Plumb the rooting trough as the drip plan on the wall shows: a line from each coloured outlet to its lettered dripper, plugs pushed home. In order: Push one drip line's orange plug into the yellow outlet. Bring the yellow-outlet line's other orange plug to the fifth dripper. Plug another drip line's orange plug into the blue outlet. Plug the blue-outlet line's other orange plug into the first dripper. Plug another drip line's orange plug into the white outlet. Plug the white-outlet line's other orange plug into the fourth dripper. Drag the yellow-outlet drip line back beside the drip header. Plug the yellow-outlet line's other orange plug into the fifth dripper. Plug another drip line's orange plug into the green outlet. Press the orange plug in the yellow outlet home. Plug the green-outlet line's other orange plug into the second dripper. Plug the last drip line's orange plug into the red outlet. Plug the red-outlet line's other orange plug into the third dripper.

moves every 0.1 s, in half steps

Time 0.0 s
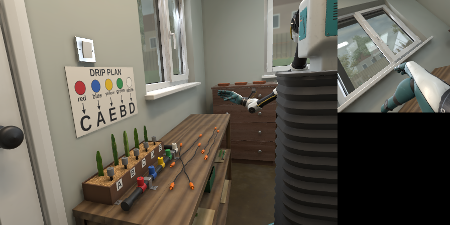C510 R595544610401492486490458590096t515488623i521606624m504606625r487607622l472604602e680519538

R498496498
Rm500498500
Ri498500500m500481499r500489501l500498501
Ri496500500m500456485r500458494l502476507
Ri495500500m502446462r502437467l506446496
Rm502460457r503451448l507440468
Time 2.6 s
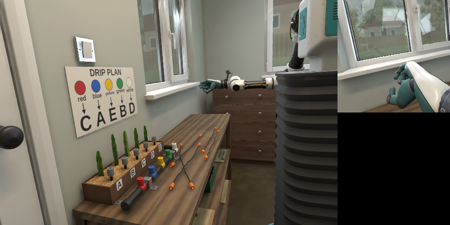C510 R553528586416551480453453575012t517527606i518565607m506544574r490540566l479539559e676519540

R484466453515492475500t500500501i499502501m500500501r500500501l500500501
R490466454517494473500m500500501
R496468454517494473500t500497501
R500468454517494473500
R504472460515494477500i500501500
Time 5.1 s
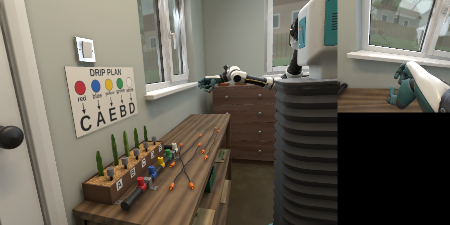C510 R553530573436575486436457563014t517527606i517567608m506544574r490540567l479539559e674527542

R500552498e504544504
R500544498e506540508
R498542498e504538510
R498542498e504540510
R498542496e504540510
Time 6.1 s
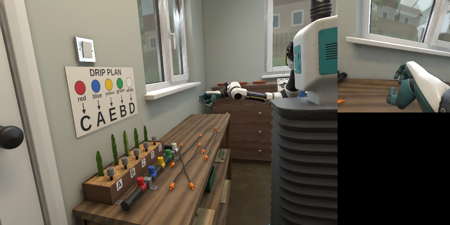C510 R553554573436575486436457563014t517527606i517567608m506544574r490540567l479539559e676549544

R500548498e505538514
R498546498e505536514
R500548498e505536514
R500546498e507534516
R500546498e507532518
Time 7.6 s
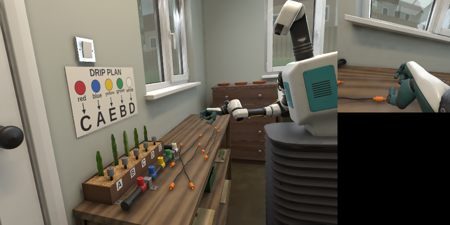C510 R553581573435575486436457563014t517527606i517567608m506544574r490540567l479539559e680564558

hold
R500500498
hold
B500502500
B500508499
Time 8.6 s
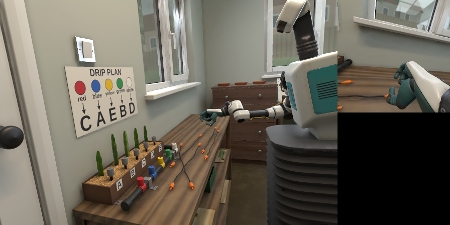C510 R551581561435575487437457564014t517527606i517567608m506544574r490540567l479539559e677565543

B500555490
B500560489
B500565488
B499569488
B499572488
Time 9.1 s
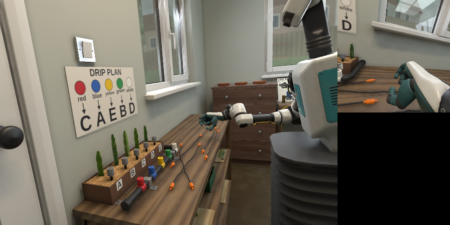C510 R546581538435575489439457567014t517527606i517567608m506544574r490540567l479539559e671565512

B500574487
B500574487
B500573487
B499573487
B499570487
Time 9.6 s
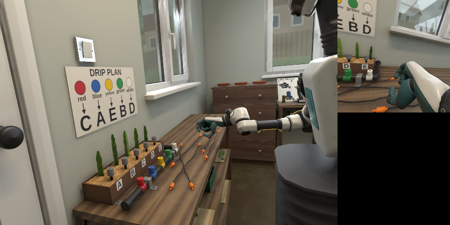C510 R536581503434575493443457570014t517527606i517567608m506544574r490540567l479539559e661565475

B499568487
B500562489
B500556490
B500551491
B499544492
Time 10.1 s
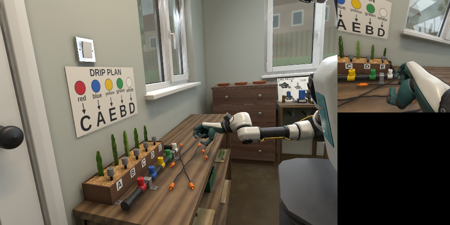C510 R529581478434575496446457572014t517527606i517567608m506544574r490540567l479539559e652565445

B499537493
B500529495
B500520496
B500511498
hold
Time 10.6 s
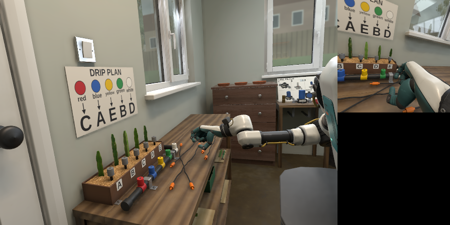C510 R525581467434575497447457573014t517527606i517567608m506544574r490540567l479539559e648565432

hold
hold
hold
hold
R497490486498496496500
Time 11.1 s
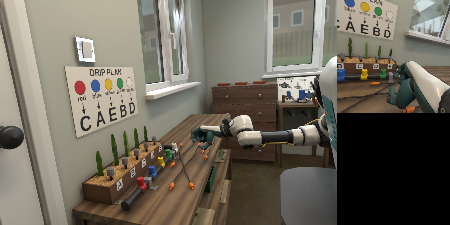C510 R525581467434575497447457573014t517527606i517567608m506544574r490540567l479539559e647565431

R493484476496490490500
R486474457493482484500
R481468443489474477500
R475464425487466471500
R472466417487462469500
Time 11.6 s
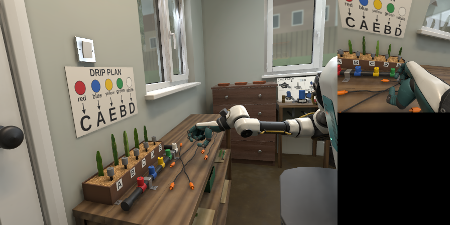C510 R522576457447583482431470566014t517527606i517567608m506544574r490540567l479539559e643561437

R470478409487456471500
R470494407489450473500
R472514411491446478500
R474528415493444482500
R474542419495444488500
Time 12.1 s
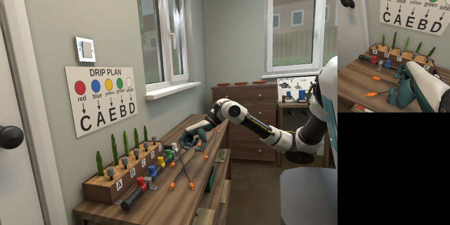C510 R517576437474588461408490538014t517527606i517567608m506544574r490540567l479539559e617580430

R475550421496446490500
R479562433496452492500
R484568445498460494500
R489568467498472494500
R495560482500482496500
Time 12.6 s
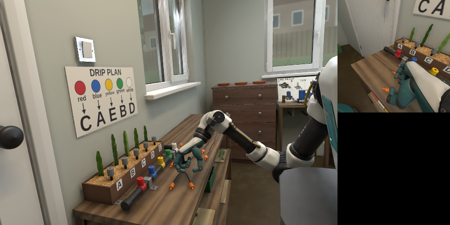C510 R512590421498588452400497499014t517527606i517567608m506544574r490540567l479539559e599590414

R498544494500490496500
R502532496
R502514498
R500504498500500500500
hold
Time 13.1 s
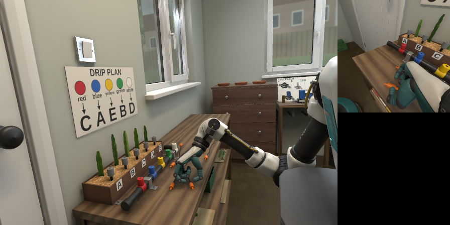C510 R512599419503588452400500493014t517527606i517567608m506544574r490540567l479539559e598591411

hold
hold
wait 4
R504496498
hold
hold
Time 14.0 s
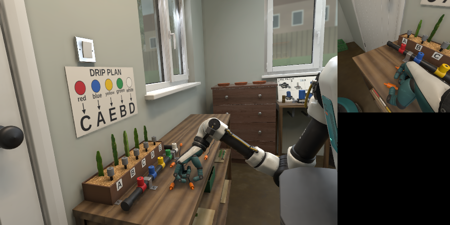C510 R512599419503587452400500493014t517527606i517567608m506544574r490540567l479539559e598591411

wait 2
R502500498
R504506498
R506508498
R506510498
R506508498
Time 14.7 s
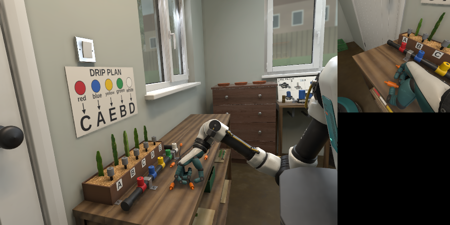C510 R513601420503587452400500493014t517527606i517567608m506544574r490540567l479539559e600591411

R504506498
R502504498
R500504498
R500504498
R500504498
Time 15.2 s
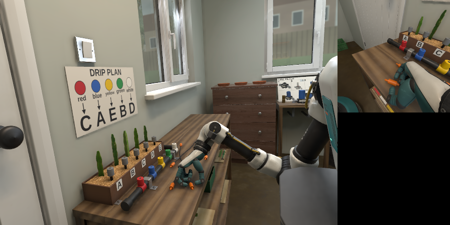C510 R514603420503587452400500493014t517527606i517567608m506544574r490540567l479539559e600592410

R500504498
R500506498
R500504498
R500496498
hold
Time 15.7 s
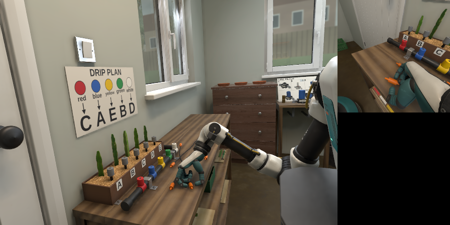C510 R513604420503587452400500493014t518527606i517567608m506544574r490540567l479539559e600592410

hold
hold
hold
hold
Rt500505500i500495500
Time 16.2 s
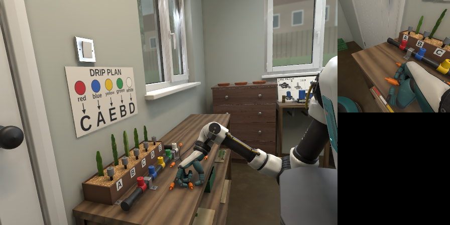C510 R513604420503587452400500493014t518527606i517567608m506544574r490540567l479539559e600592410

hold
Ri501495500
Rt500502500i501495500
Ri501495500
Rt500502500i500495500
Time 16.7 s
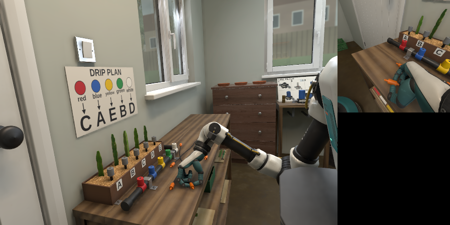C510 R513604420503587452400500493005t518532607i519560608m506544574r490540567l479539559e600592410

Rt500503500i500495500
Rt501504498i501495497r500500499
R502498498t502515491i504485490m500500497r500500497l500501498
Rt503524484i505477483l500500497
Rt503526482i506476481m500500497r500500497l501500497
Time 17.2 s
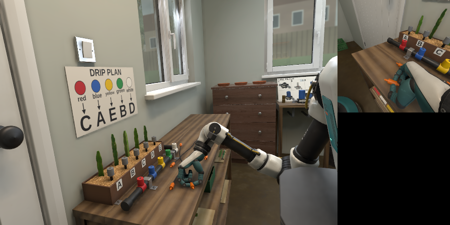C510 R514604420503587452400500493001t518534606i519557607m506544571r490540564l479539557e601592410

Ri506476482m500500497r500500497l501501498
Rm500500497r500500497l501501498
Rt503522486i505478485m500500497r500500497l500500498
Rt502518489i504481488m500500497r500500497l500500498
Rt501514492i503485491m500500497l500500498
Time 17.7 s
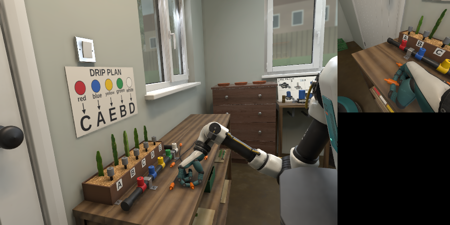C510 R514604420503587452400500493000t518535606i519557608m506544567r490540559l479540554e601592410

R500492496t501511493i503487492m500500497r500501497l500501498
R500482496t501512493m500500497l500501498
R498466498502498500500
R496452504508496502500m500501498r500501499l500501499
R492446510516492509500
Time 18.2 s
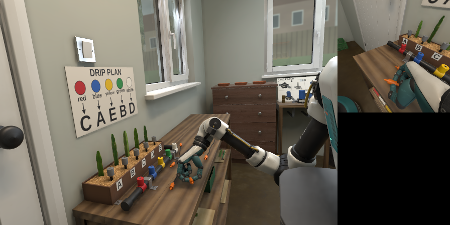C510 R513598420503589454400499491001t518534606i518557608m506544563r490541557l478541551e599591411

R483452517527488515500t501514492i503486491r499501499
R477456525537484522500r499501499
R471454529545480526500t501515492i503485491
R471452533549478528500t501516491r500501499
R470450535553478528500
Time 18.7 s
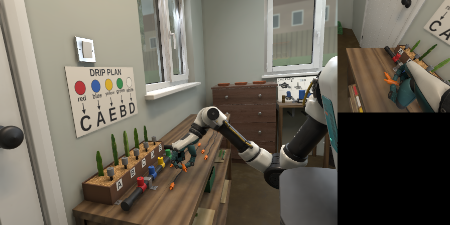C510 R506588429490598485405486474001t518534606i519557608m506545562r490543556l478542551e591589412

R470454535553478528500
R471454533553478528500
R468458535551478528500
R468462535551478528500
R468470539551478530500
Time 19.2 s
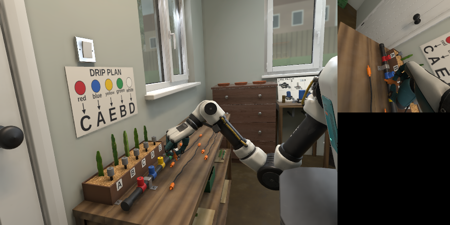C510 R498578439466591523416481449001t518534606i519557608m506545562r490543556l478542551e584588410

R468476539551478530500
R468482541551478528500t502517490i503483489
R466486541553478528500t502518489i503482488
R466488543553478528500
R466490543551478528500t503519488i504481487
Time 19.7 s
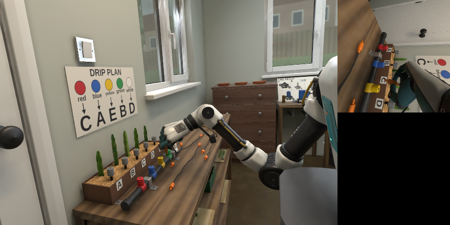C510 R489574451441565548431490428001t518534606i519557608m506545562r490543556l478542551e586588411

R468496539545480526500t503522486i504479485
R473510533539482524500t503523485i505478484
R479520521529488517500t503525483i505477482
R487526511518492511500t504526482i506476481
R494520502t503526482
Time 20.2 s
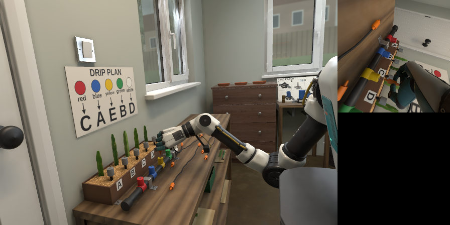C510 R483576457427543554440499420001t518535606i519557608m506545562r490543556l478542551e590589413

R500512500t503524483i505477482
R500500498502500500500t502520487i504480486m500501499r500501499l500501499
Rt502516491i504484490m500501498r500501498
Rt501512494i502488493m500501499
Rt501512493r499500500
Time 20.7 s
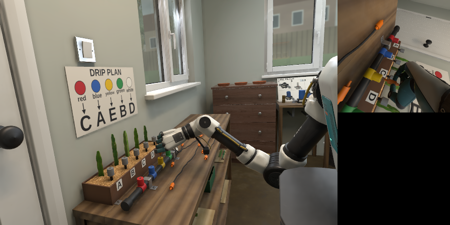C510 R483578457427542554441500420002t518534606i520557608m506546561r490544554l478543550e590589412

Rm500500501r500500501
hold
hold
hold
hold
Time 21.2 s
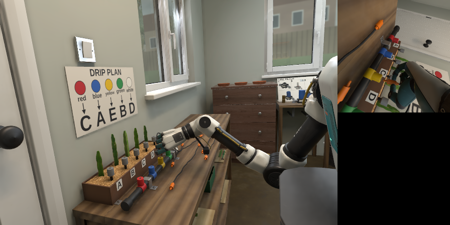C510 R483578457427542554441500420002t518534606i522557608m506546562r490543555l478543550e590589412

hold
hold
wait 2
Rt503513493i499487492m500499501l500499501
hold
hold
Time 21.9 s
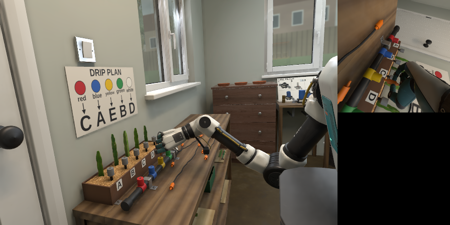C510 R483578457427542554441500420002t519534606i520557608m506545562r490543555l478542551e590589412

hold
Ri502488493l501500500
hold
R502498498498500508500
R502502500493500522500
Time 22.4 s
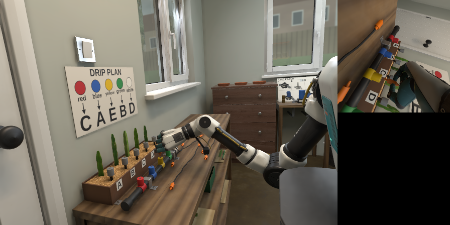C510 R482578457426541554441499420002t520534606i518557608m506545563r490543555l478542551e591589413

R504506502491500524500
R504508502495500516500t501515491i503486491
R502508500t501517490i503484490
R500512498
R500512498498500502500t501518490i503483489
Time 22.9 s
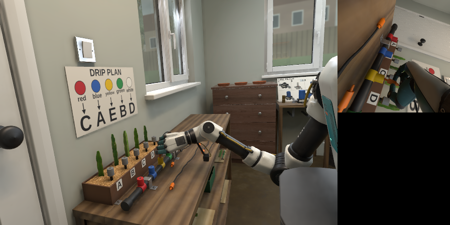C510 R483580458422535552441489420001t519534606i519557608m506545563r490543555l478542551e597590413

R502512498494500504500
R502512498492500504500t503520488i503481487
Rt504523485i504479484
R500508498t505525483i505477482
R500506498500500500500t505526482i505476481
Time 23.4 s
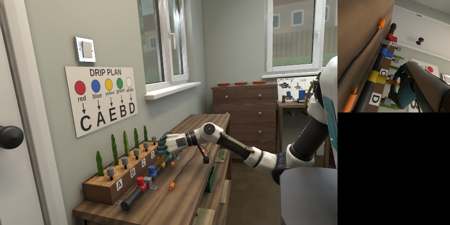C510 R483581458421534551441485420001t517535606i519556608m506545563r490543555l478542551e598590414

hold
R500506496
hold
hold
hold
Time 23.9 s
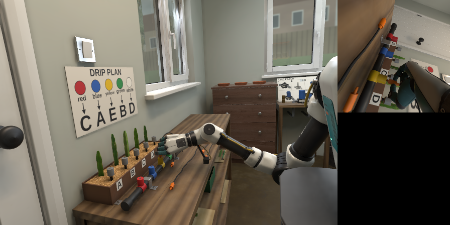C510 R483582458421534552441485420001t518535606i519557608m506545563r490543555l478542551e598590414

hold
R500512496494500502500
R500524496484500507500
R500536494478500509500
R500544494474500509500
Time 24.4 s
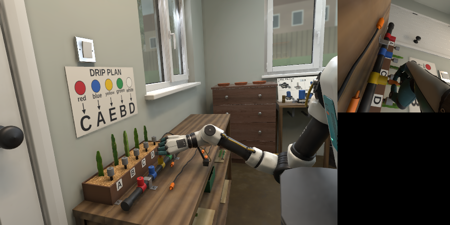C510 R483583458420534549442476422001t515535606i519557608m506545563r490543555l478542551e600590414

R500542496480500505500t506525482
R500532498
hold
hold
hold
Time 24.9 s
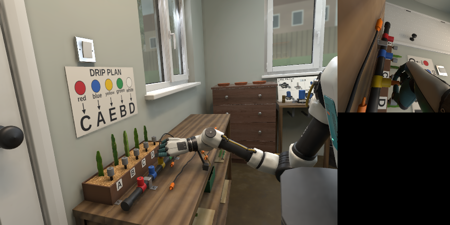C510 R483585458418535546443468424000t510537605i519557608m506545563r490543555l478542551e601590415

hold
R502512498500500500500
R502500500t508518489i504480486
R502498500t503507497i501492496
Rt500499500i500501500
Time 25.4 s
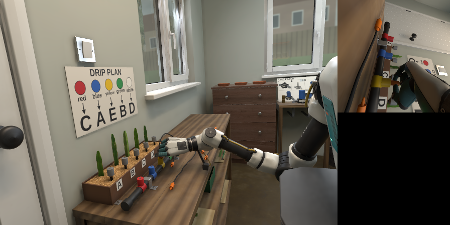C510 R483585458418535546443467424000t510537605i519558608m506545563r490543555l478542551e602590415

Rt500497500i500503500
Rt500495500i500504500
Rt504489501i499509499m500499505r500498504l500498504
Rt505492501i498509499m500499506l500499503
R500496496t506496501i499505499m500500506r500498507l501498505
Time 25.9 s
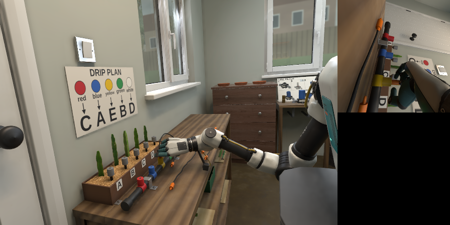C510 R483586458419535546443468424015t514526606i517569607m506544568r490542559l478540554e602590415

R502494494i499500500m500500506r500499504l501499503
R510492490i500498500m500500505
R525486483m500500504r500500502l500500502
R545476476500502500500m500500502r500499503
R559466477498504498500r500500502l500500502
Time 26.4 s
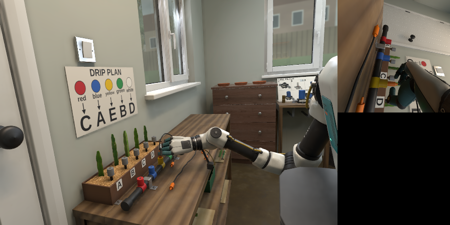C510 R487584456419535547443468425014t517526606i517567607m506544574r490540564l478539557e607590415

R554464500494512494500t501500500r500500502l500500502
R540464536490522490500
R527464569487532483500
R524460591483538479500
R523458603483542477500
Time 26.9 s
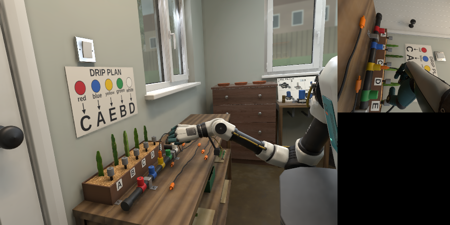C510 R498575469435549558424469443014t517526606i517567607m506544574r490540566l478539559e613587420

R525462605483544477500
R525470607483544477500
R525482609481544477500
R525496613483542479500
R525510609483538479500
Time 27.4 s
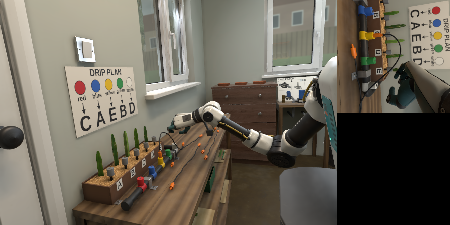C510 R505572496468568566405478477014t517526606i517567607m506544574r490540566l478539559e603579430

R525522609485536479500
R525530605487534481500
R525540603487532483500
R524544599487532483500
R520554589489530483500
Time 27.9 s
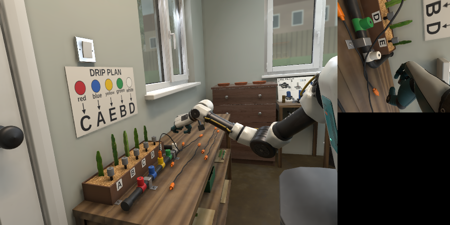C510 R512580519494578562401490503014t517526606i517567607m506544574r490540566l478539559e590571436

R517562573491526486500
R512566549493520488500
R507560526494514492500
R502548508496508494500
R500534500
